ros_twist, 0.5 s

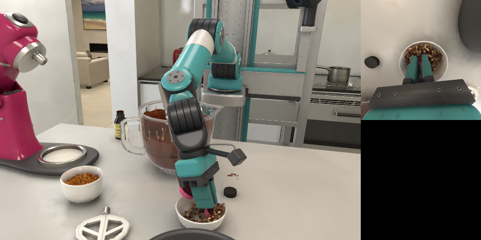R 857 -75 60, 16 30 -94, 96 -26 8, 9. Camera 1377 -13 418, -92 -22 -32, -23 97 1

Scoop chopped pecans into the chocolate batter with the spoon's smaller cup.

twist: {linear: {x: -0.004, y: -0.034, z: 0.040}, angular: {x: 0.60, y: -0.09, z: -0.03}}
gripper: {position: 0.000}
